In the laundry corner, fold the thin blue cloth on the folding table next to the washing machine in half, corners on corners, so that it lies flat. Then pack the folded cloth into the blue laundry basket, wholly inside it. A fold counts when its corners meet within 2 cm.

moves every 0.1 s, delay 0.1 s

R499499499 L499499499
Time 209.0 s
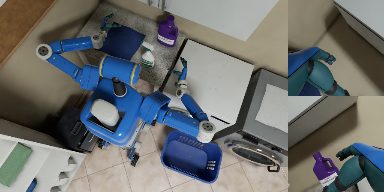C570 R556803420441514580576475560096t515488623i521606624m504606625e586773295 L453772488585513550552490415096t515512623i521394624m504394625e348763417

R499496499e500497500 L499496499
R499489499e500490500 L499489499e500490500
R500482499e500483500 L499481499e500483500
R500479498e500479500 L499479499e500480500
R499483498e500483500 L499483498e500483500
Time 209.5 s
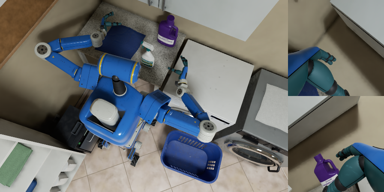C570 R556799420441514580576475560096t515488623i521606624m504606625e586770295 L453767488585513550552490415096t515512623i521394624m504394625e348759416

R499490499
L500497499
hold
hold
hold
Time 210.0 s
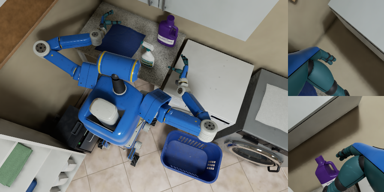C570 R556796420441514580576475560096t515488623i521606624m504606625e586765295 L453765488585513550552490415096t515512623i521394624m504394625e348755417

hold
Lm500501500
Li498500500m500515500
Li496500500m500547485
Li495500500m501554465
Lm502539454
Li498500500m502516466
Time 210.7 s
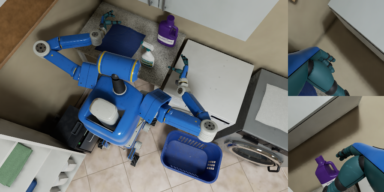C570 R556795420441514580576475560096t515488623i521606624m504606625e586765295 L453764488585513550552490415080t515512623i517394624m504440609e348755417

hold
Lm500502494
hold
Rm500499500 Lm500500499
Ri498500500m500485500
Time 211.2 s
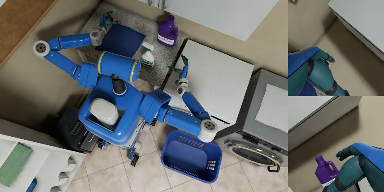C570 R556795420441514580576475560096t515488623i521606624m504606625e586765295 L453764488585513550552490415071t515512623i515395624m506457574e348755417

Ri496500500m500453485
Ri495500500m501446465
Rm502460454
Ri498500500m502484466
hold
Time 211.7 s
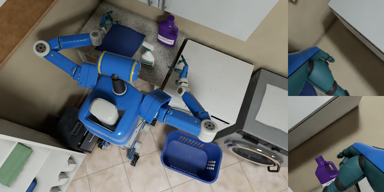C570 R556795420441514580576475560073t515488623i516604624m505548591e586765295 L453764488585513550552490415072t515512623i515394624m506456574e348755417

Rm500499494
hold
hold
L500500498499501498500
L501503498496502496500
